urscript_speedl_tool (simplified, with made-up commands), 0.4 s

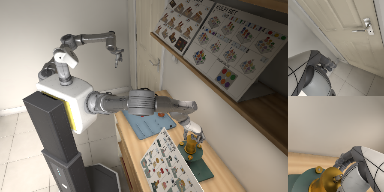R 288 884 785, -1 100 1, 96 1 -27, 59, tips 12 13 134, 26 89 136, 7 88 135, -11 43 70. L -210 764 1517, 0 100 0, -16 0 -99, 104, tips 9 10 133, 25 -112 135, 6 -113 135, -11 -113 131. Base. Camera 1083, 0 59 81, 100 -1 0

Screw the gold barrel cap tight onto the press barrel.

right: speedl(in_tool([-0.002, 0.002, 0.001, -0.02, 0.01, 2.03]), a=5)
right: rq_move(149)
right: set_thumb([0.001, 0.018, -0.005])
right: set_index([-0.001, -0.015, -0.003])
right: set_middle([0.001, -0.013, -0.004])
right: set_ring([0.000, 0.000, -0.006])
left: speedl(in_tool([0.000, -0.001, 0.001, 0.00, 0.00, 0.00]), a=5)
left: rq_move(0)
left: set_thumb([0.000, 0.000, 0.000])
left: set_index([0.000, 0.000, 0.000])
left: set_middle([0.000, 0.000, 0.000])
left: set_ring([0.000, 0.000, 0.000])
set_base([0.000, 0.000, 0.000])
